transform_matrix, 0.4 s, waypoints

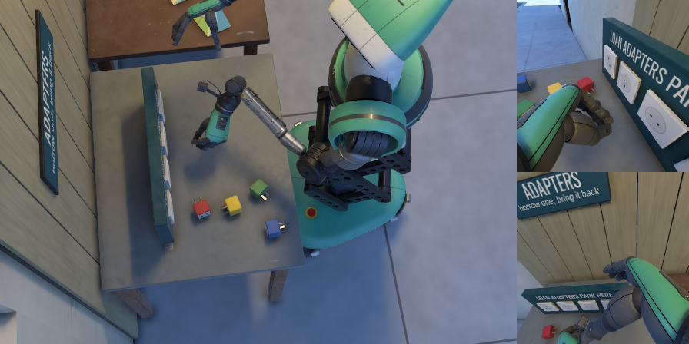R 489 -29 412, 3 74 -67, 100 -1 3, 96, tips 15 -12 123, 21 106 124, 4 106 125, -13 107 122, -28 104 102. L 490 133 111, 59 11 -80, 17 -99 -1, 0, tips 15 -41 125, 24 -52 126, 7 -52 126, -10 -40 66, -21 -39 60. Base. Camera 251 910 2073, 2 -33 -94, -99 -10 2
right matrix: -0.011 1.000 0.028 0.489 0.671 -0.013 0.741 -0.029 0.741 0.027 -0.670 0.412; gripper: 0.096; thumb: 0.015 -0.012 0.123; index: 0.021 0.106 0.124; middle: 0.004 0.106 0.125; ring: -0.013 0.107 0.122; little: -0.028 0.104 0.102
left matrix: 0.792 0.166 0.588 0.490 0.128 -0.986 0.106 0.133 0.598 -0.009 -0.802 0.111; gripper: 0.000; thumb: 0.015 -0.041 0.125; index: 0.024 -0.052 0.126; middle: 0.007 -0.052 0.126; ring: -0.010 -0.040 0.066; little: -0.021 -0.039 0.060
base: 0.000 0.000 0.000

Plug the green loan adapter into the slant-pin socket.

right matrix: -0.011 1.000 0.029 0.489 0.672 -0.014 0.741 -0.029 0.741 0.027 -0.671 0.412
left matrix: 0.796 0.132 0.591 0.490 0.107 -0.991 0.078 0.134 0.596 0.001 -0.803 0.110; thumb: 0.017 -0.057 0.118; index: 0.021 -0.046 0.123; middle: 0.006 -0.045 0.122; ring: -0.010 -0.040 0.063; little: -0.020 -0.039 0.057
